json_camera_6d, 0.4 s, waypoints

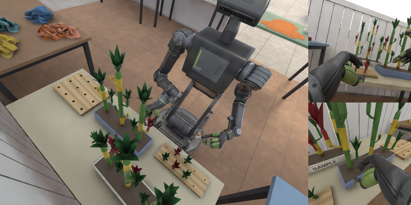R -28 120 859, -14 96 25, -98 -11 -15, 28, tips 15 25 124, 24 68 125, 7 68 125, -10 40 66, -21 39 59. L 300 218 894, -97 10 20, 17 -27 95, 28, tips 14 -25 125, 24 -68 125, 6 -69 125, -10 -41 66, -21 -40 59. Base. Camera 872, 13 -60 -79
{"right": {"position": [-0.028, 0.120, 0.859], "rotation": [0.120, 0.272, -0.955, -0.982, -0.107, -0.154], "gripper": 0.028, "thumb": [0.015, 0.025, 0.124], "index": [0.024, 0.068, 0.125], "middle": [0.007, 0.068, 0.125], "ring": [-0.010, 0.040, 0.066], "little": [-0.021, 0.039, 0.059]}, "left": {"position": [0.300, 0.218, 0.894], "rotation": [-0.151, -0.957, -0.247, 0.171, -0.272, 0.947], "gripper": 0.028, "thumb": [0.014, -0.025, 0.125], "index": [0.024, -0.068, 0.125], "middle": [0.006, -0.069, 0.125], "ring": [-0.010, -0.041, 0.066], "little": [-0.021, -0.040, 0.059]}, "base": [0.000, 0.000, 0.000]}

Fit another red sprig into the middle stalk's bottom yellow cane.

{"right": {"position": [0.085, 0.200, 0.891], "rotation": [0.186, 0.244, -0.952, -0.982, 0.013, -0.188], "gripper": 0.028, "thumb": [0.015, 0.024, 0.124], "index": [0.024, 0.068, 0.125], "middle": [0.007, 0.068, 0.125], "ring": [-0.010, 0.040, 0.066], "little": [-0.021, 0.039, 0.059]}, "left": {"position": [0.300, 0.218, 0.894], "rotation": [-0.151, -0.957, -0.248, 0.170, -0.272, 0.947], "gripper": 0.028, "thumb": [0.015, -0.025, 0.124], "index": [0.024, -0.068, 0.125], "middle": [0.006, -0.069, 0.125], "ring": [-0.010, -0.041, 0.066], "little": [-0.021, -0.039, 0.059]}, "base": [0.000, 0.000, 0.000]}
